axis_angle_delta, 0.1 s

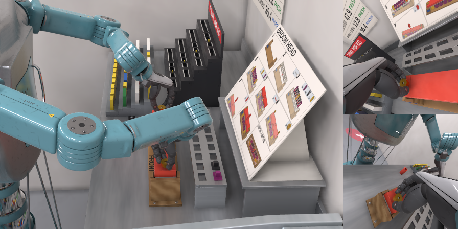R 509 -157 124, 0 0 -100, -47 88 0, 21, tips 15 27 125, 24 63 125, 7 64 125. L 509 129 125, 0 0 -100, -82 -57 0, 21, tips 15 -29 124, 24 -64 126, 6 -64 125. Base. Camera 460 -1185 899, 5 85 -52, 100 -5 2

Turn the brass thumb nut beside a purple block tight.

right position: 0.0 -0.1 0.0; rotation: 0.00 0.00 -1.00 2.6; gripper: 1.8; thumb: 0.1 0.3 -0.1; index: 0.0 -0.3 0.0; middle: -0.1 -0.1 0.0
left position: 0.0 0.0 0.0; rotation: -0.02 -0.01 -1.00 2.3; gripper: 0.5; thumb: 0.0 -0.3 0.0; index: -0.1 0.1 0.0; middle: 0.0 0.1 0.0
base: 0.0 0.0 0.0
